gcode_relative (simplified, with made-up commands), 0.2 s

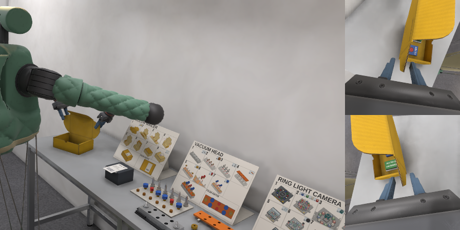R 725 -65 1022, -4 54 -84, 100 -1 -5, 40. L 728 220 1021, -5 -54 -84, -100 1 5, 40. Base. Camera -1049 -1395 1704, 88 40 -25, 43 -89 11

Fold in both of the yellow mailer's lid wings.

T1 G91 G1 X-1.0 Y0.2 Z-1.4 A0.1 B-2.9 C0.3 S13.7
T2 G91 G1 X-2.3 Y-0.3 Z-0.2 A-0.1 B-2.4 C0.5 S13.9
